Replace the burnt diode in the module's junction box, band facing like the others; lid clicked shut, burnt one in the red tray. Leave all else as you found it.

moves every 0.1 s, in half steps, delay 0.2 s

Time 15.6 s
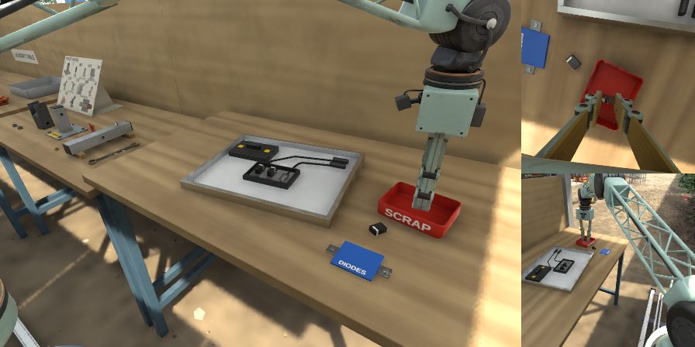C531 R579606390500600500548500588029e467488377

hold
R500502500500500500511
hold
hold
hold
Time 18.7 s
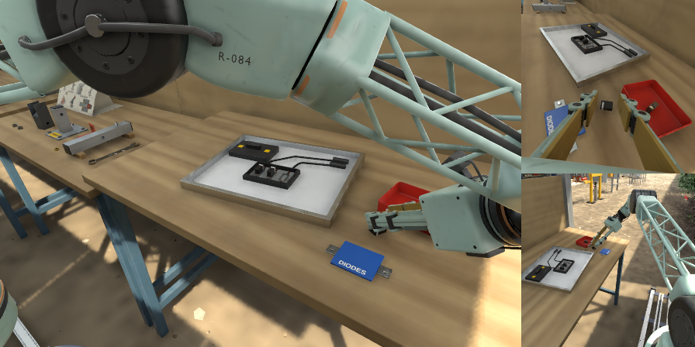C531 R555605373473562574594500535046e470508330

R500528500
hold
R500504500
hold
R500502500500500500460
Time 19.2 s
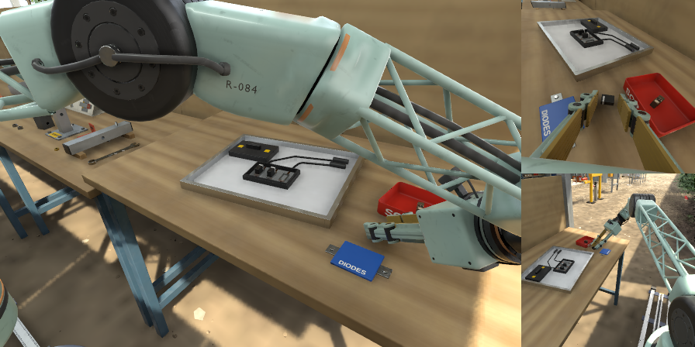C531 R555611373473561574594500535046e471512330

R500500500500500500460
R500500500500500500460
R500500500500500500464
hold
hold
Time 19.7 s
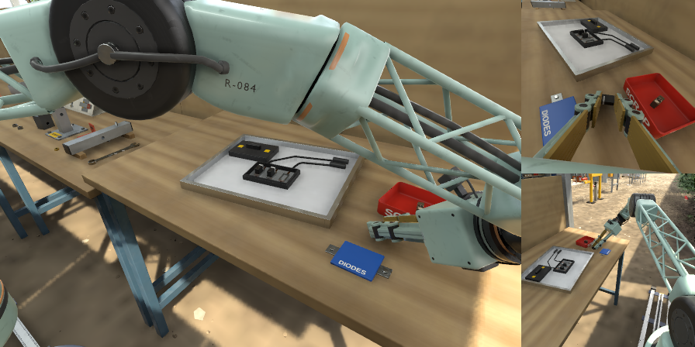C531 R555611373473561574594500535029e471512330

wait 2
R500478500
R499454502498498499500
R496434505500492493500
R493432512504484485500
R487452520509472472500
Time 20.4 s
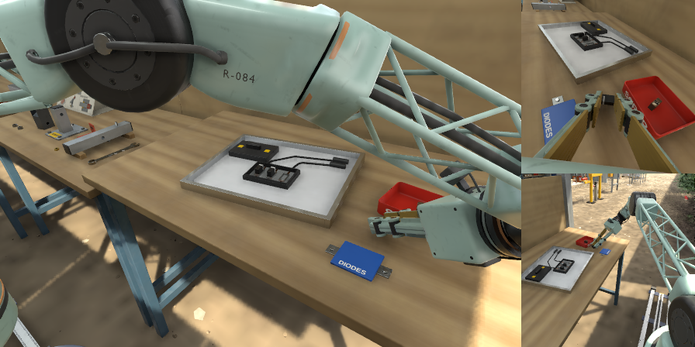C531 R555605373473562574594499535029e470505331

R482478524511460458500
R480494527515454454500
R480498527515454454500
R481500528515454454500
R480500530513454452500
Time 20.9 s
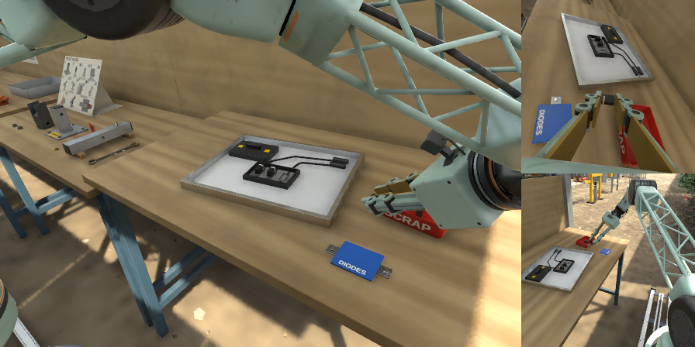C531 R550596379471564572572465560029e468493336

R481500528513454452500
R478498526512452454500
R480500527513452455500
R480500530513452455500
R481498528513452455500
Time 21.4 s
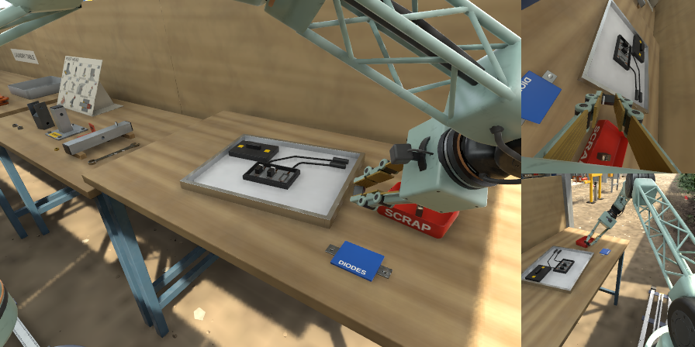C531 R545596387470567568520435573029e466485342

R480500527513452455500
R481498526515450456500
R481498526514450458500
R480500527514450458500
R481500528514450458500
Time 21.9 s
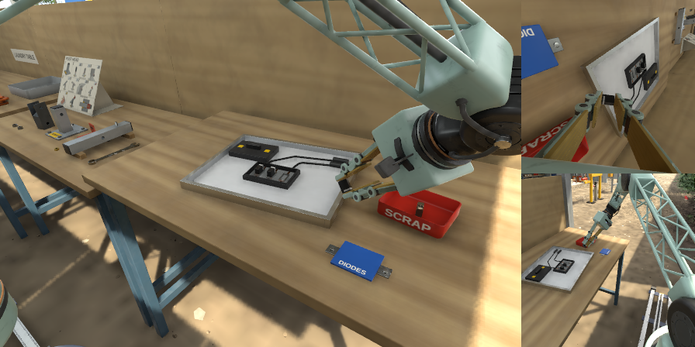C531 R540596394469570564459429558029e464477349

R480500527514450458500
R481500528514448458500
R481500526515448459500
R481498526514448461500
R481500526514448461500
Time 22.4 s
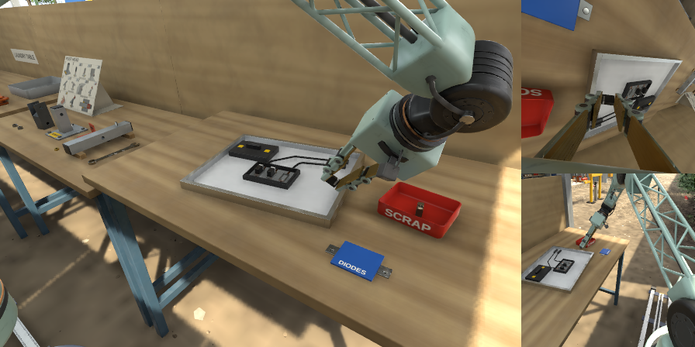C531 R534596402468574559416449518029e461470355

R481500528514448461500
R483500527516446462500
R482502524515448464500
R485512521511454468500
R488522516509464474500
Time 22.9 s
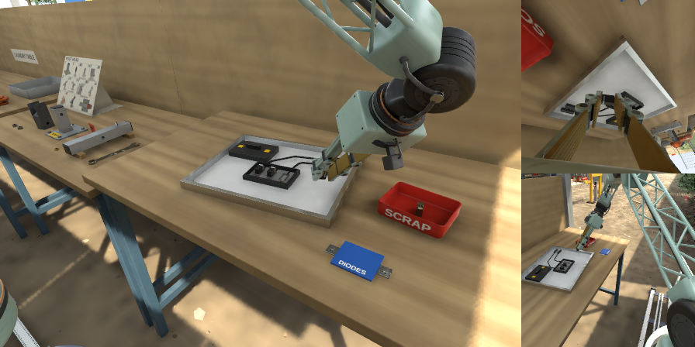C531 R529596409468577555407484468029e459464362

R494540511505480486500
R496552505
R499548502
R500532500
R500512500
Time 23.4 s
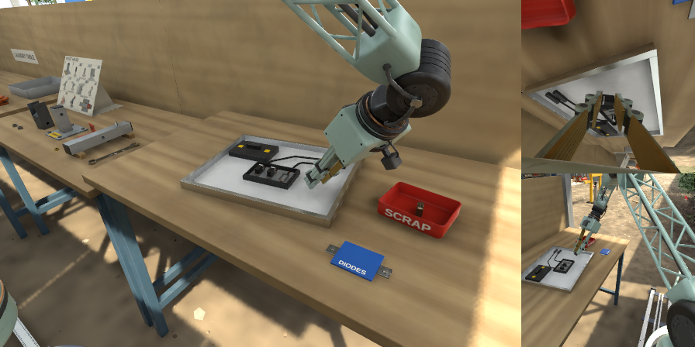C531 R527606412467579552415499448029e461468365

R500504500498500499513
hold
hold
hold
hold
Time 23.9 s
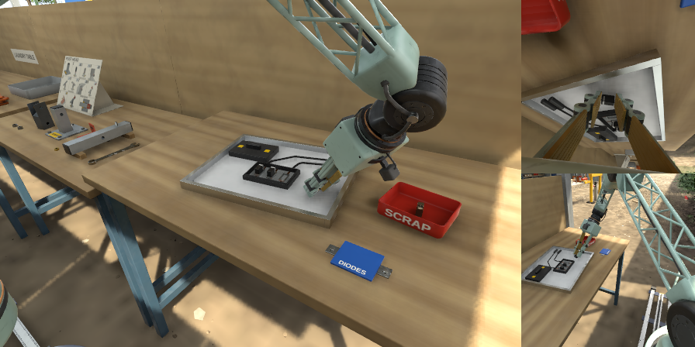C531 R527609412468579552415499448042e461469365

hold
R498498503490500493500
R496494509476500485500
R489490514459500477500
R490492513447500471500
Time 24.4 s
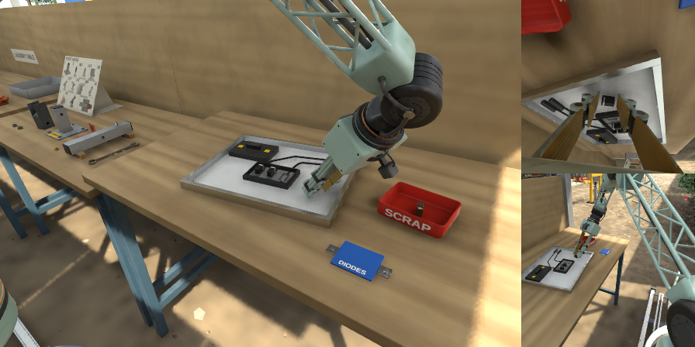C531 R526608413472584546415500448042e458463368

R489496514444498468500
R491500516447498468500
R495504514456498475500
R497500510469498482500
R500500503483500490500
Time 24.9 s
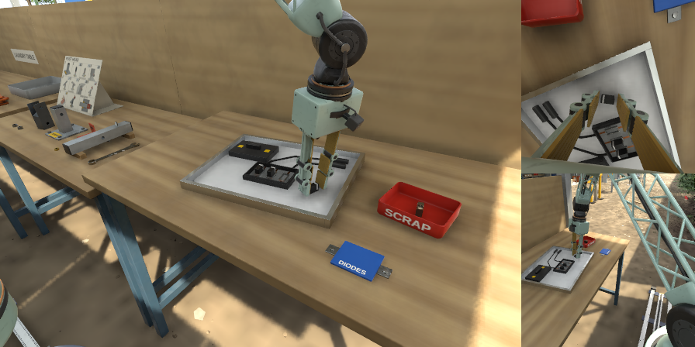C531 R524608416495600508415500448042e444444390

R500500500491500496500
hold
hold
hold
hold
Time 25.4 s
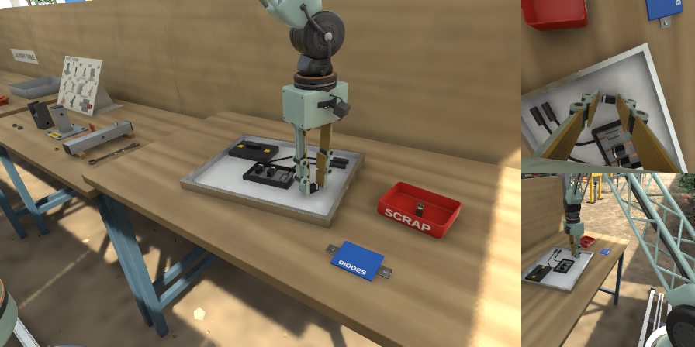C531 R524608417500600500415500448042e441442394

R500500500500500500460
R500500500500500500460
R500500500500500500460
R500500500500500500463
hold
hold
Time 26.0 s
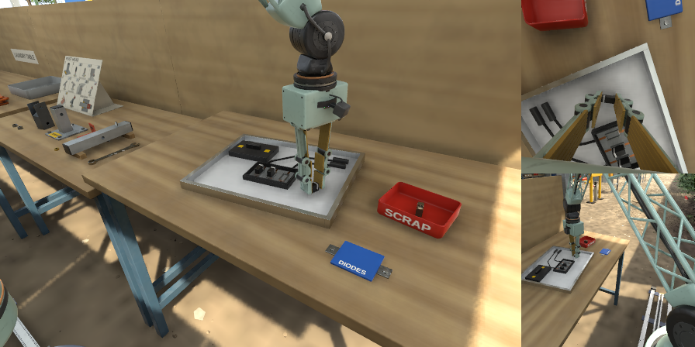C531 R524608417500600500415500448029e441442394

hold
hold
R499482502
R495462504500498500500
R484450515500488500500
R470454530502474501500
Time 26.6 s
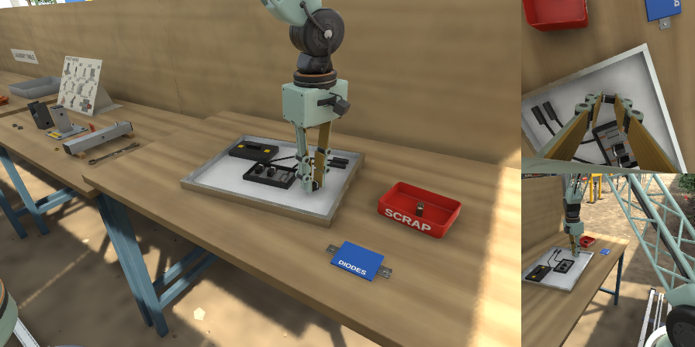C531 R524605417500600500415500447029e440440394

R453470547499458502500
R443486557499446502500
R445502554499444502500
R456508542500452503500
R471514529502472504500
